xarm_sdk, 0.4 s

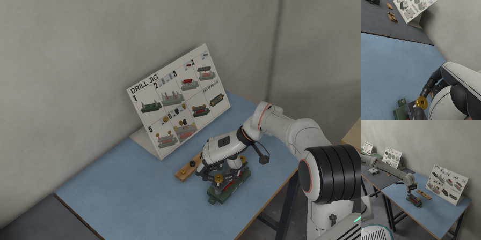R 570 -63 82, 0 0 -100, 50 86 0, 11, tips 24 43 154, 25 87 156, 9 64 89, -15 61 80, -31 60 73. Base. Camera -98 388 1082, 67 -32 -67, -47 -88 -4
arm.set_servo_cartesian([569.9, -62.8, 81.6, 179.9, -0.1, 149.8])
arm.set_gripper_position(71)
arm.move_thumb(24.3, 43.0, 154.0)
arm.move_index(25.0, 87.0, 156.0)
arm.move_middle(9.3, 64.3, 88.9)
arm.move_ring(-14.7, 60.7, 79.6)
arm.move_little(-31.3, 59.8, 72.5)
base.move(0.0, 0.0, 0.0)

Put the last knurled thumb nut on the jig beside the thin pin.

arm.set_servo_cartesian([570.1, -62.3, 67.8, 180.0, -0.2, 149.1])
arm.set_gripper_position(0)
arm.move_thumb(25.5, 57.4, 148.9)
arm.move_index(27.0, 73.1, 149.6)
arm.move_middle(9.4, 64.3, 88.8)
arm.move_ring(-15.0, 61.3, 79.2)
arm.move_little(-30.6, 59.7, 72.5)
